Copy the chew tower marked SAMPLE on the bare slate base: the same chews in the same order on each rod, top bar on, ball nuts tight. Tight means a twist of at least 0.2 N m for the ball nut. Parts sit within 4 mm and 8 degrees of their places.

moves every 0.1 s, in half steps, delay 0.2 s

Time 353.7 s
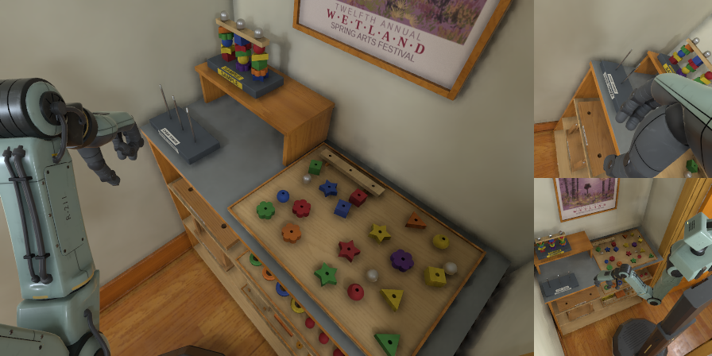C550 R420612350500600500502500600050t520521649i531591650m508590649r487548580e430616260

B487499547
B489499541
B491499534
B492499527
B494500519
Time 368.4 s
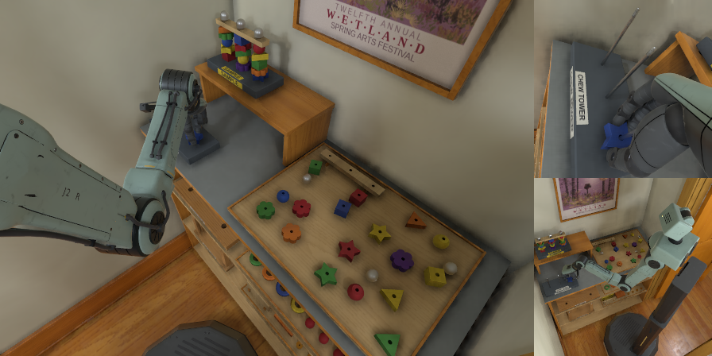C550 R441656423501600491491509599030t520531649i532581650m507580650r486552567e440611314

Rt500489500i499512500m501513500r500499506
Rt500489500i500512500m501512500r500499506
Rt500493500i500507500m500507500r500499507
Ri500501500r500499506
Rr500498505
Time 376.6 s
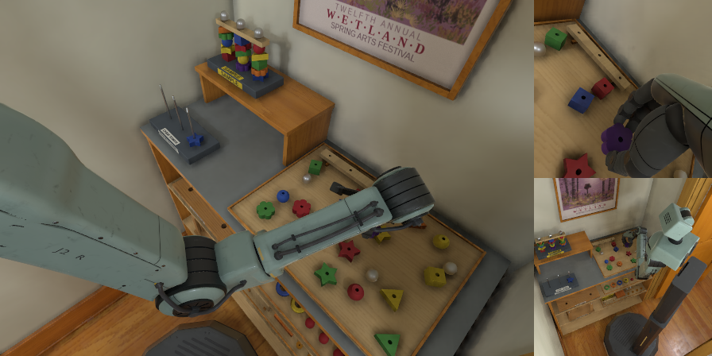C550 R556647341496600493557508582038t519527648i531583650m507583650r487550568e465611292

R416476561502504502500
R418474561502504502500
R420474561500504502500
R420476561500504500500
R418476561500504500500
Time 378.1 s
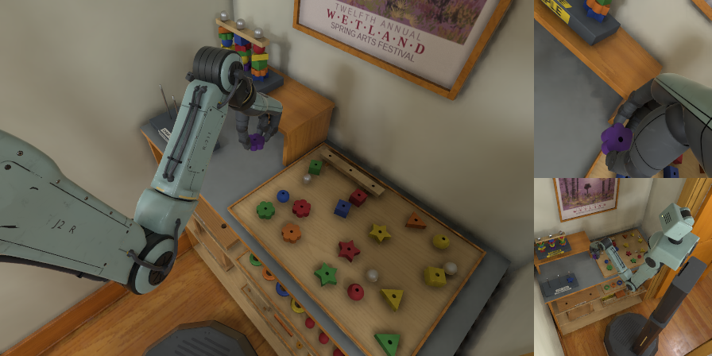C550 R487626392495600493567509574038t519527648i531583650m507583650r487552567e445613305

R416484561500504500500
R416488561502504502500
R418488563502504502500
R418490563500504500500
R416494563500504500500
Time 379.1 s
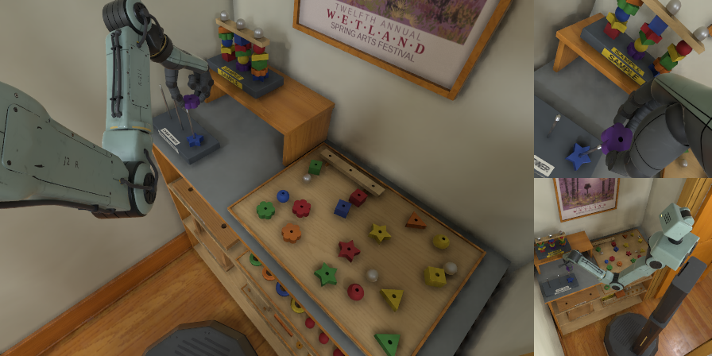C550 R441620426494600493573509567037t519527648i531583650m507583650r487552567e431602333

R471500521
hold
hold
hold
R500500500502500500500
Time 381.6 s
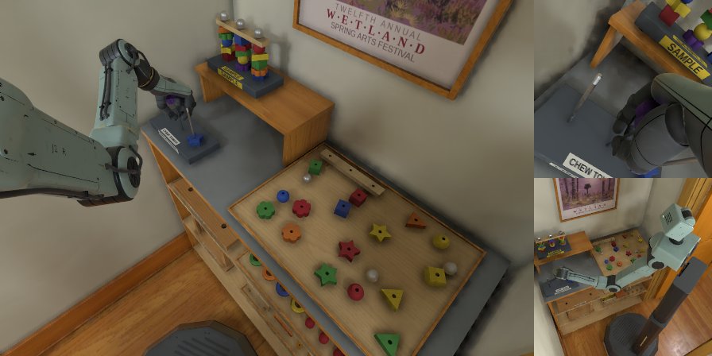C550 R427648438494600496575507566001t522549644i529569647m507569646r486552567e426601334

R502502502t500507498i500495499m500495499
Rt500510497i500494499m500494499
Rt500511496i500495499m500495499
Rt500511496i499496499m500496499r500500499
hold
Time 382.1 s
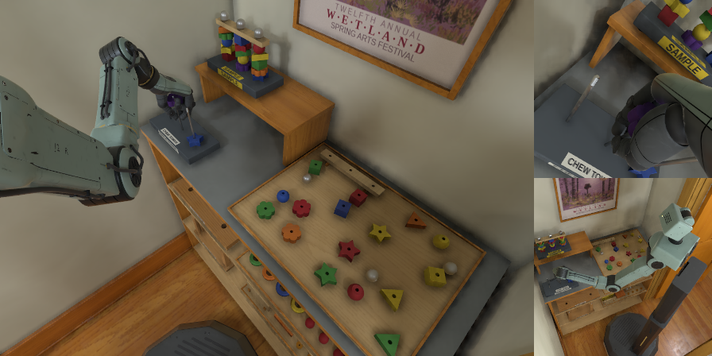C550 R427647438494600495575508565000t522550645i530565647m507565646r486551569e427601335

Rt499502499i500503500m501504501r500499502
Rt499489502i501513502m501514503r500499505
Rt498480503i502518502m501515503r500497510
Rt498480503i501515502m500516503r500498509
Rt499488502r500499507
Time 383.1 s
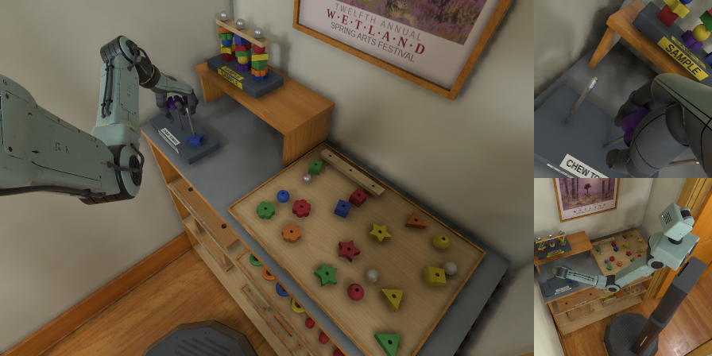C550 R428647438494600494575508565036t519529649i531583650m508583650r487548582e427601335

R500508500r499500500
R498516500r499500499
R500520500
R500520500r500500499
R500518500r500500499
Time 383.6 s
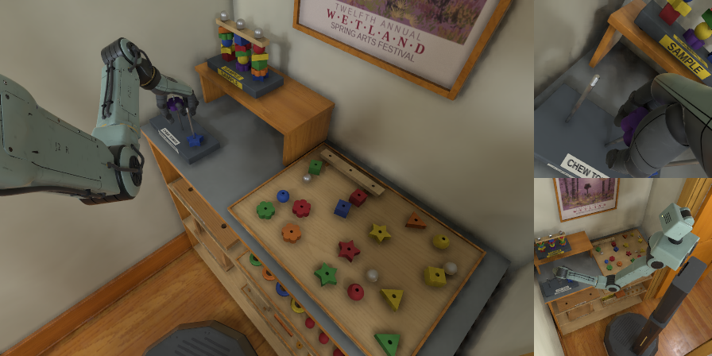C550 R428649438494600494575508565035t519529649i531583650m508583650r486548581e427601335

R500516500
R500518500r500500499
R500518500
Rr501500499
hold
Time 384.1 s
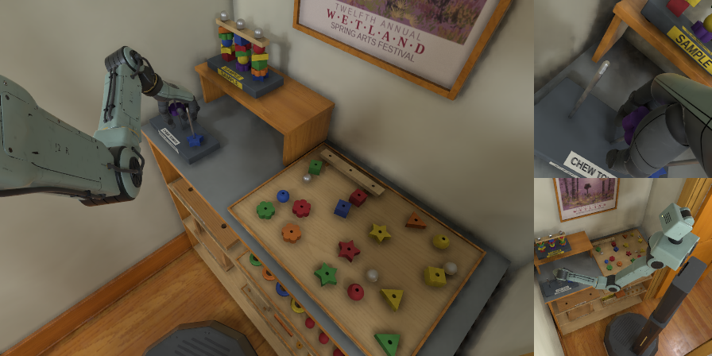C550 R428654439494600494575508565035t519529649i531583650m508583650r486548580e427601334

hold
R502500498
R502498496
R502498496
R502498496
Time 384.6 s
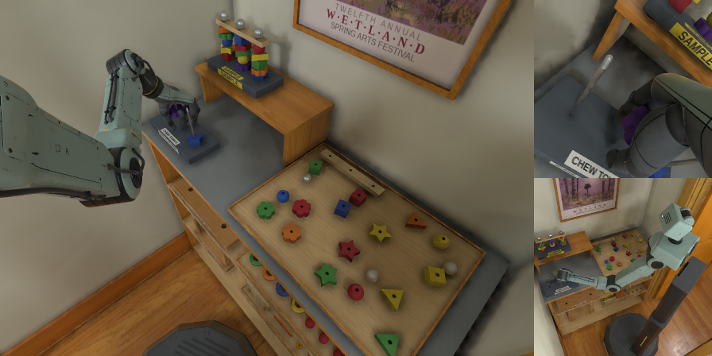C550 R428655438494600494575508565035t519529649i531583650m508583650r487548579e427602334

R502500496
hold
R502500498t500501499
hold
hold
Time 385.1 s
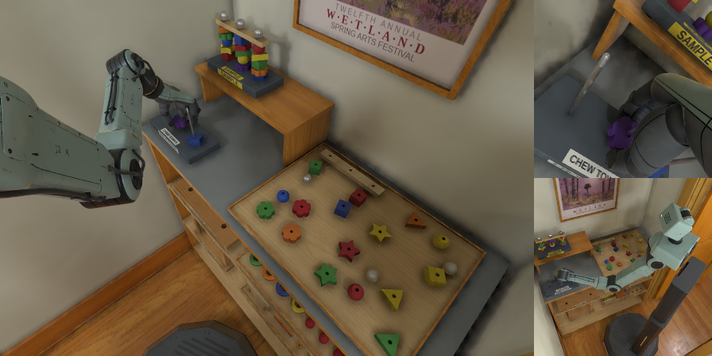C550 R428655438494600494575508565036t520528649i531583650m508583650r487548579e427602333

Rt499502500
R500500500t499499500i500503500m500503500
R498500502t499494500i500506500m500506500
R498502504t500492500i500506500m500506500
Rt500495500
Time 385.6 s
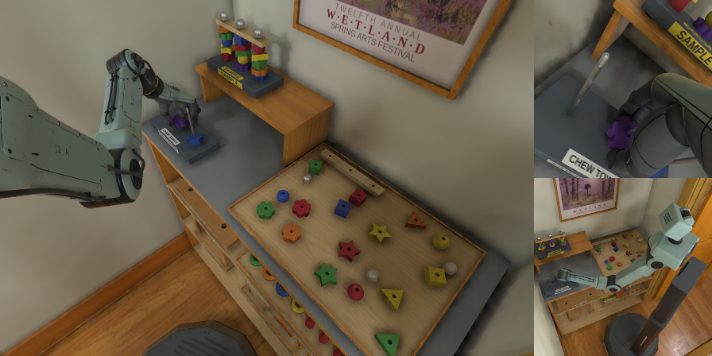C550 R429655438494600494575509565037t519528648i531584650m508584650r487548579e427602334

Rt501498500
hold
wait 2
R500504500t500504500i500497500m500496500
R500506500t500505500i500496500m500495500
Rt500505500i500496500
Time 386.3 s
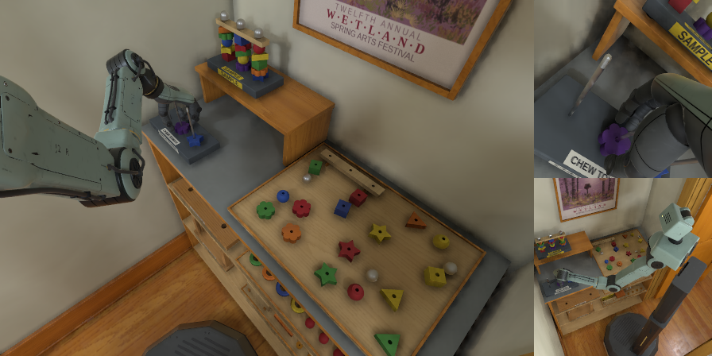C550 R428655438494600494575508565049t519522648i531590650m508590650r487548579e427601334

R500504500i500499500r499500500
Rt500505499i500498500m500497499r499500498
Rt501508498i500497499m500496498r500500496
hold
Rt501508499i500496499m500495499r500500496
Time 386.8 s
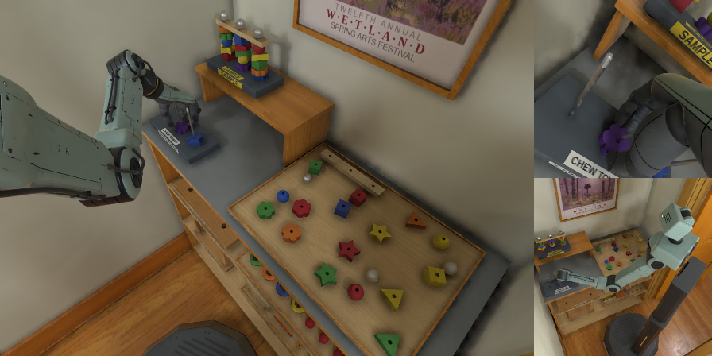C550 R428656438494600494575508565039t519528648i531586650m508585650r486548578e427601334

R498504498500506500500r500500497
R498504498500512500500r500500497
R498504498500516500500i499496500m500495499r500501497
R498506500500518500500t500501500i499497500m500496499r500501497
R498506500500518500500t501499500i500499500m500497499
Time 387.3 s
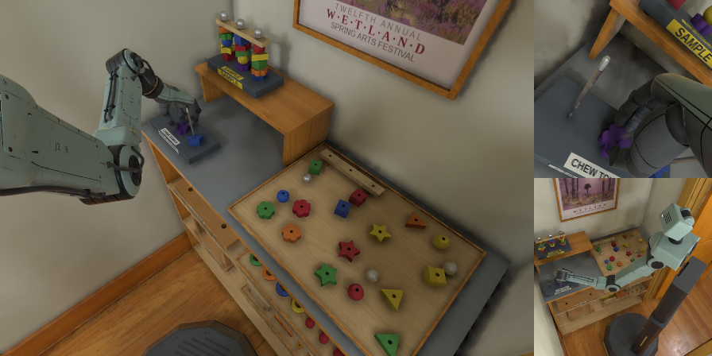C550 R428655438493600495580509559031t519534647i531583649m509584650r487549572e426600335

R498506498500514500500t502498501i500501501r500501499
R498506498500508500500t502497501m499498500r500501501
Ri500501500r500500503
Rt501496501m500499500r500499504
Rr500499504
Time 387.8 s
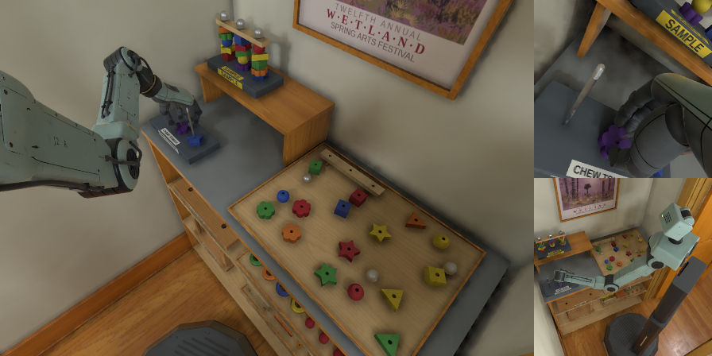C550 R429655438493600495586509551032t518533647i530584650m508584650r487550571e425599337

R496506500500502500500t501495501r500499503
R496506500500506500500r500500503
R496506498500510500500
R498506498500512500500r500500502
R498506500500512500500
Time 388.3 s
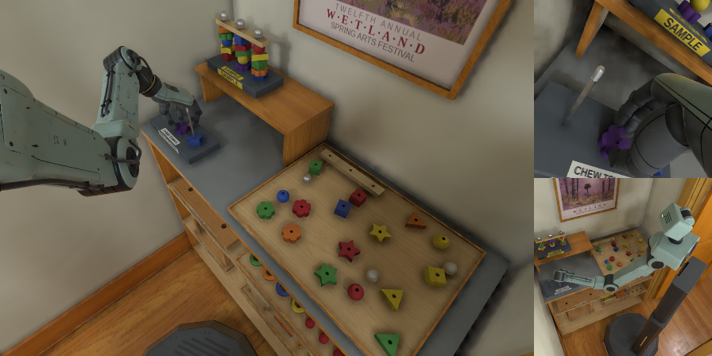C550 R429655438493600496587509548033t518532648i530584650m509585650r487549576e425599338

R496506498500508500500
hold
hold
R498506500i500501500
Rt501496501i500502500m499500500r500500501
Rt501493501i500505500m500503500r500500502
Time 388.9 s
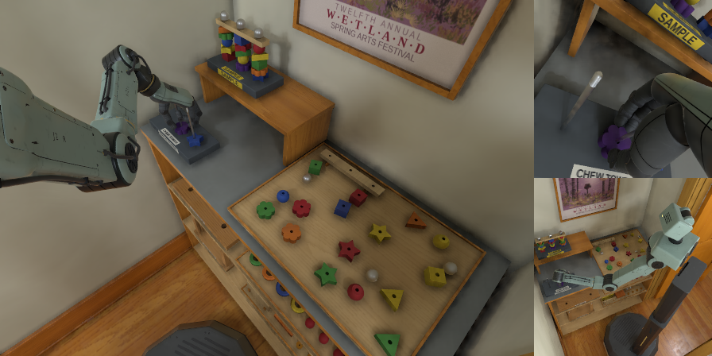C550 R428655438492600496590509542035t518531648i530584650m509585650r487549578e424598340

Rt501491501i500506500m500506500
Rt501490501
Rt501493500
Rt501498500
hold
Rt500501500
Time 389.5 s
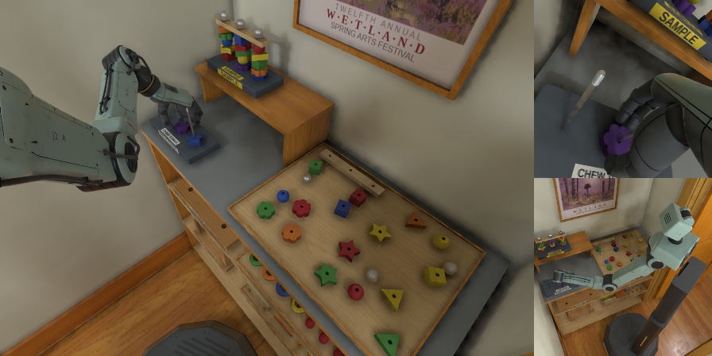C550 R428656438492600496590509542052t519520649i531591650m508591650r487549580e424597340

hold
R498498498
R500478498
R500452500
R500424502
R500408500
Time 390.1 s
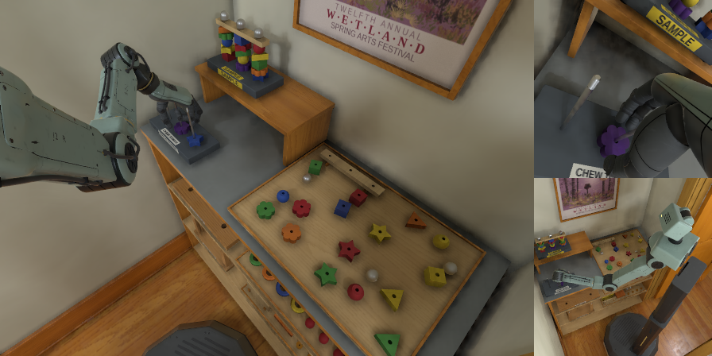C550 R428652438492600496590509542051t520521649i531591650m508591650r487549580e424598340

R504398498500502500500
R515398496498504500500
R543416481498510498500
R568440466498518498500
R586470454498522498500
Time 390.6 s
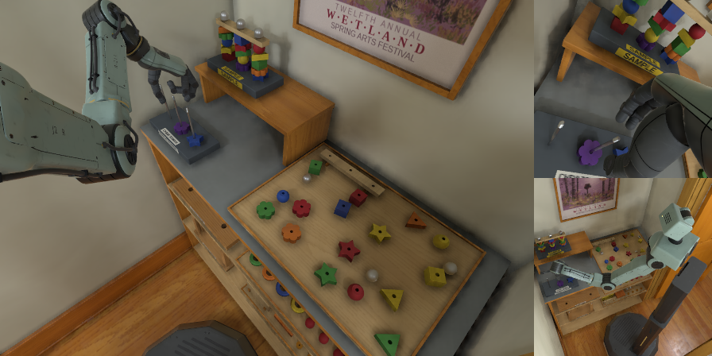C550 R432625436493600497592508538051t520521649i531591650m508591650r487549580e425595343

R596492451500524498500
R599502449502524498500
R599500447504524496500
R597500447505522495500
R597502449505522495500
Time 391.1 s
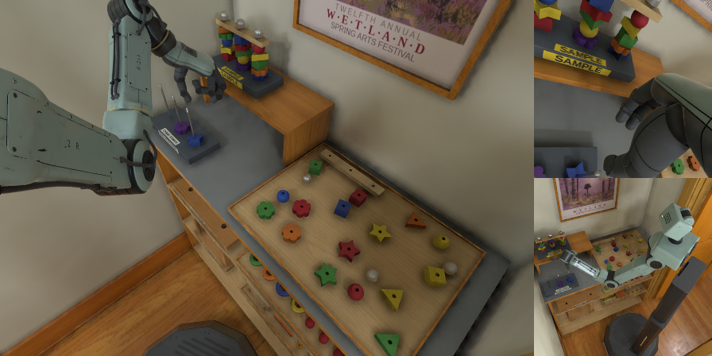C550 R455621424493600500598507520051t520521649i531591650m508591650r487549580e433599338

R597502449503522494500
R597500449502524496500
R597500449502524496500
R597500449500524496500
R595504449498526496500
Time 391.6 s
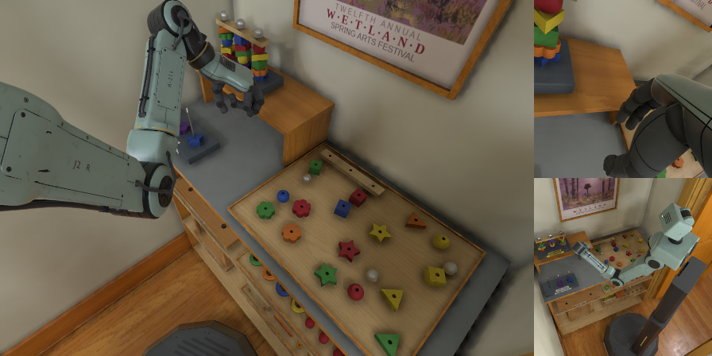C550 R482621410497600506600503498051t520521649i531591650m508591650r487549580e442604329

R594506451498526498500
R596510451498526500500
R596514453496528500500
R594520453494530499500
R594526453494530501500
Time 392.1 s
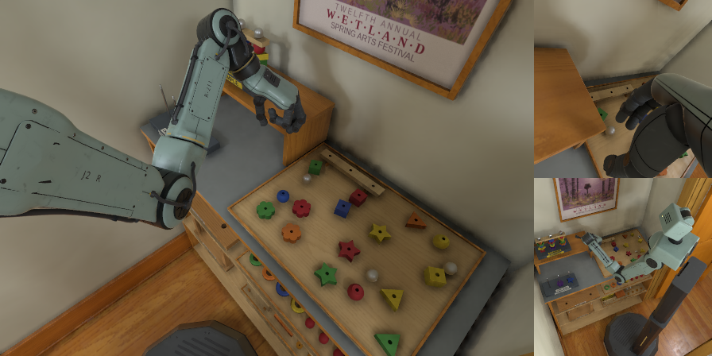C550 R509623396499600505597502474051t520521649i531591650m508591650r487549580e451605325

R592530454494528501500
R590534454494526501500
R588540454496526500500
R588544454498524498500
R586546456500522496500
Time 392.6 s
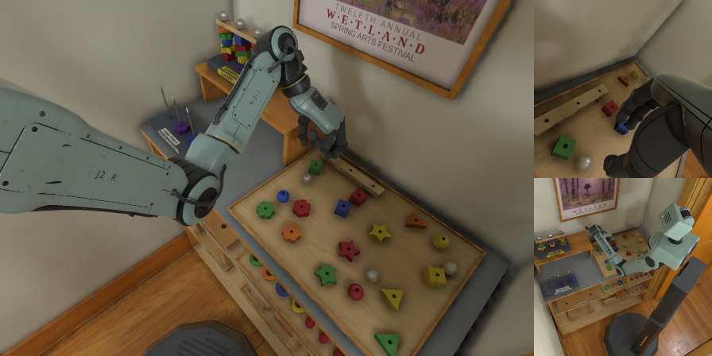C550 R537632382497600500585502447051t520521649i531591650m508591650r487549580e465601326

R586546456500522496500
R581544459498522496500
R571540464498520498500
R547538475500512498500
R526536487500506498500
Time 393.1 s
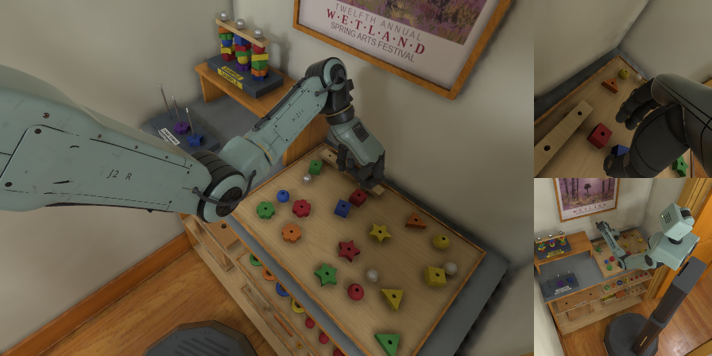C550 R559645370499600499572501430051t520521649i531591650m508591650r487549580e477597326

R508524497
hold
R498500502500500498500
hold
R500502500t500502500i500499500m500498500
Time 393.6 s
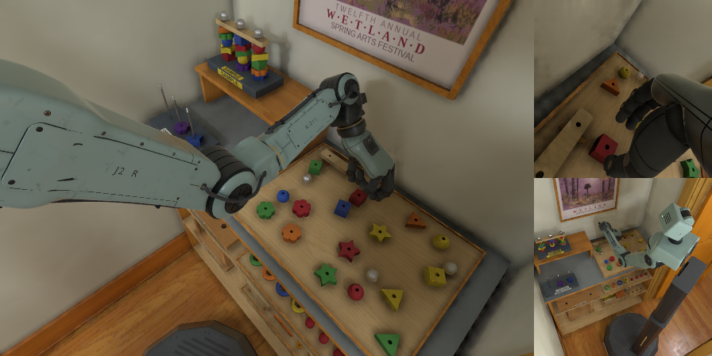C550 R563650368500600499570500428051t520521649i531591650m508591650r487549580e479596326

R500514500500502500500t500503500
R498528500500504500500t500507499i500497500m500497499r500500498
R498536500500504498500t499500500i500501500m500499500r500499500
R500538500502504498500t500499500i500499500r500500501
R500534500r500500501
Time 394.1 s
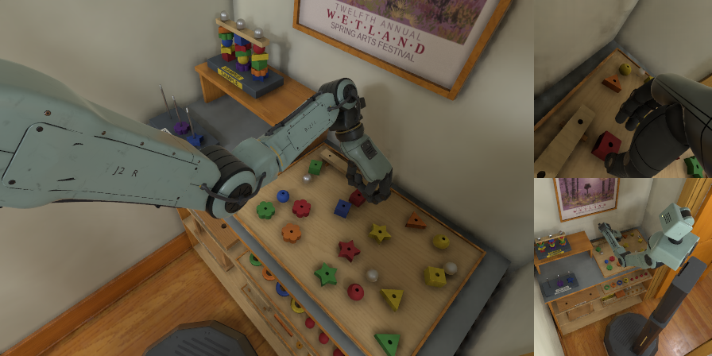C550 R563654368500600499568500427044t520525648i530589650m508589650r487549579e479596326

R500528500i500499500
R500514500500500500500
hold
R500500500
hold
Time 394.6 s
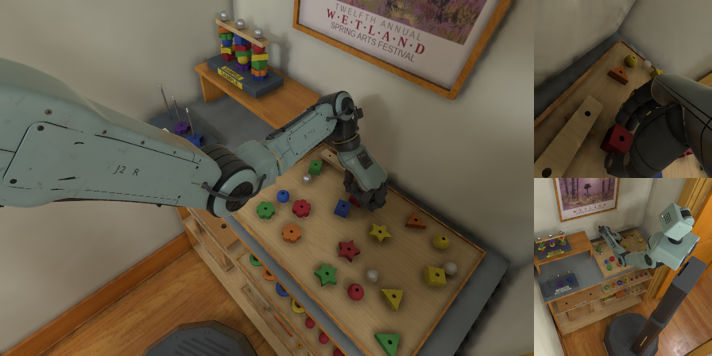C550 R563661368500600500567500426047t520523648i530589650m508589650r487548580e479595326

Rt500501500i500499500m500498500
Rt500504500i500496500m500495500
Rm500495500
Rt500504500i500496500m500495500
Rt500504500i500496500m500495500
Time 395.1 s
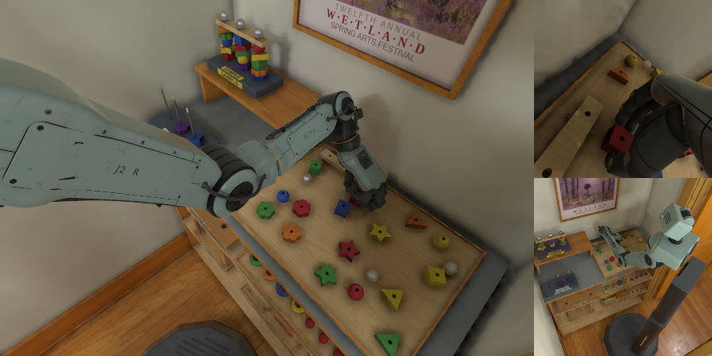C550 R563661368500600500567500426040t520526648i530586650m508585650r487548580e479595326

Ri500496500m500495500
Rt500504500i500496500m500495500
Rt500499500i500496500m500499500
Ri500496500
Rt500504499i500499500m500497499
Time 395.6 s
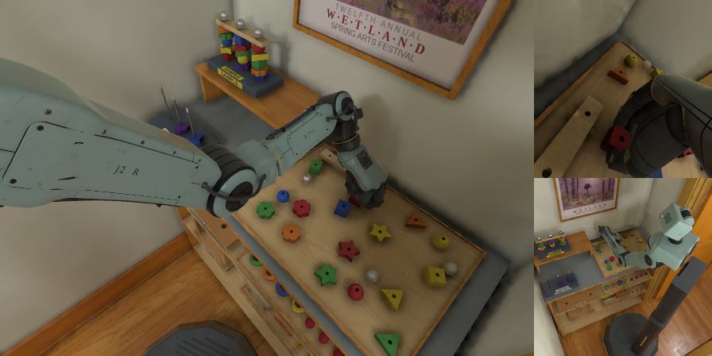C550 R563661368500600500567500426032t520529649i531580650m508579650r487548580e479595326

Rt501515497i500497499m499493497r500500497
Rt502523495i499493498m499489496r500500496
R500496500t502524494i499491497m499488496
R498476502i499490497r500500497
R494456503500496500500t501522494i499489497m500487496r500500497
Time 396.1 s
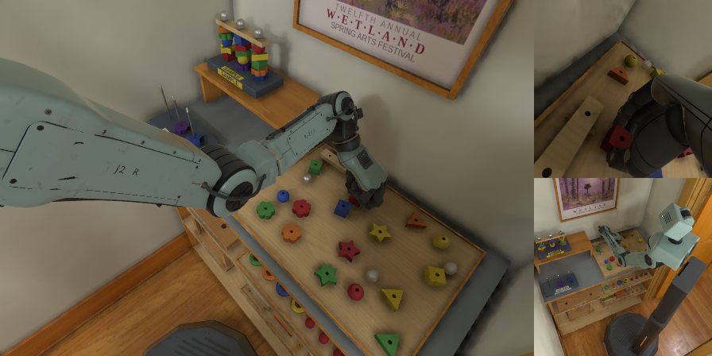C550 R563661368500600500567500426029t520531648i531579650m508579650r487548576e479595326

R478444514500486500500r500500497
R459444525500476500500r500501497
R446450532498468500500m499488495r500501497
R441458535498464500500
R441462537500462502500r500501497
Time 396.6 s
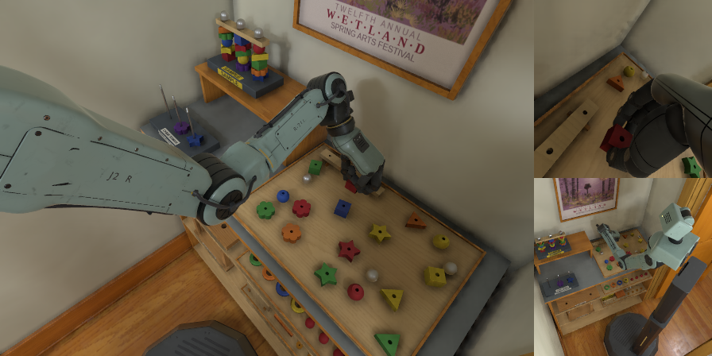C550 R555647373501600500578499438028t520531649i531579650m509578650r487549571e472600324

R441462537500462502500
R441460537500464502500
R441460537500464500500r500501498
R441460537500464500500
R441462535500464502500
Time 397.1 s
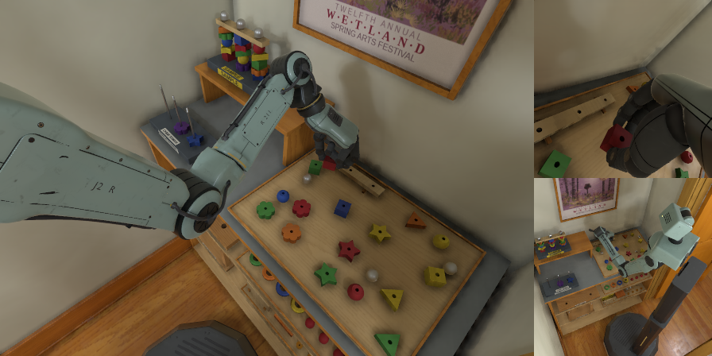C550 R540637382500600500594499466028t520531649i531579649m508578650r487550569e464604321

R443462536500464502500
R443462536500464502500
R441466535502464502500
R441468537502462502500
R441472537500462502500
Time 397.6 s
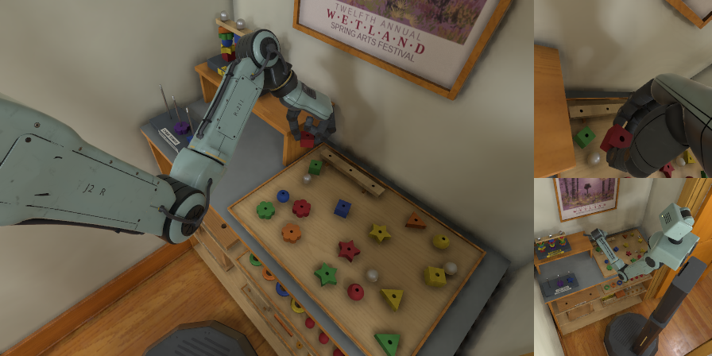C550 R523625393500600500600500504028t520531649i531579649m508578650r487551567e456607320

R441476535500464500500
R443480536500464500500
R443484536500464502500
R443490536502464502500
R443494536502464502500
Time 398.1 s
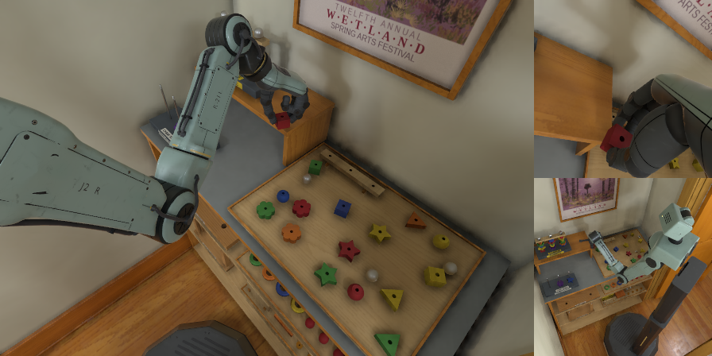C550 R506619403501600499592500539028t520531649i531579649m508578650r487551567e452607320

R441496535500464502500
R441498535500464500500
R441500537502464500500
R443500536502464502500
R443500536500464502500
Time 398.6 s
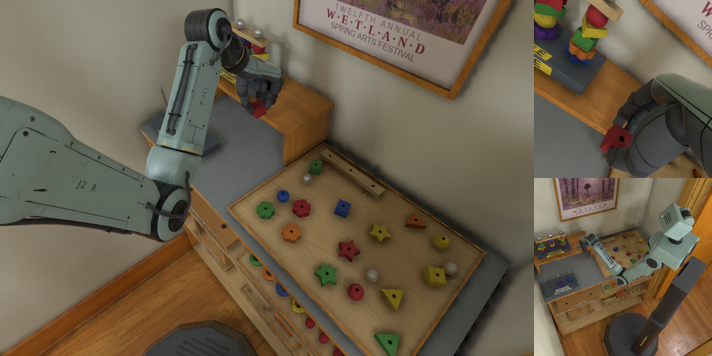C550 R490618413501600500573500568028t520531649i531579649m508578650r487551567e449608321

R443500536500464502500
R441500537502464502500
R441500537502464500500
R441500535502464500500
R443500536502464502500
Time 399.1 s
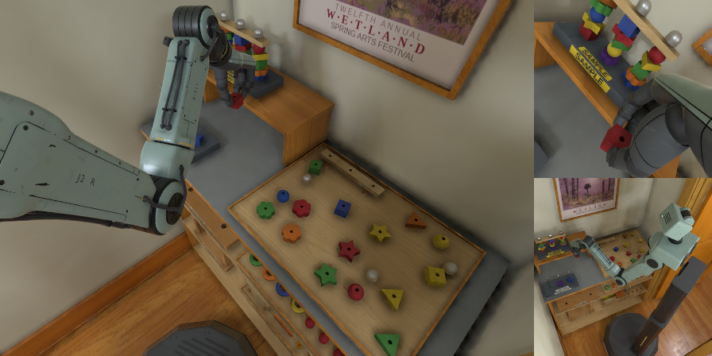C550 R474618424501600499545500589028t520531649i531579649m508578650r487551567e446606324

R443500536500462502500
R443498536500464502500
R443498536502464502500
R443500536502464500500
R441500537502464500500
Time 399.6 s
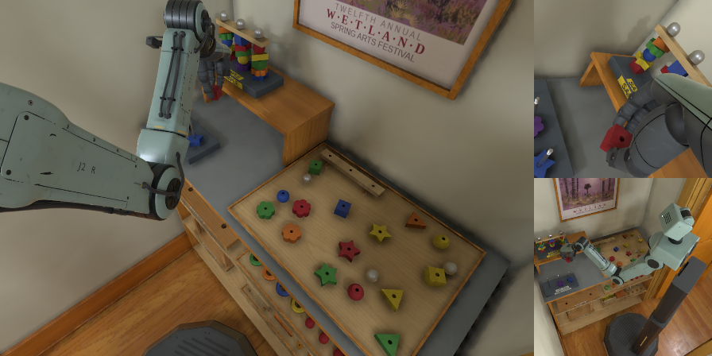C550 R459618432500600499515501599028t520531649i531579649m508578650r487551567e445604329

R441500535500464502500
R443498536500464502500
R443500538502464502500
R443500538502464502500
R443498536500464500500
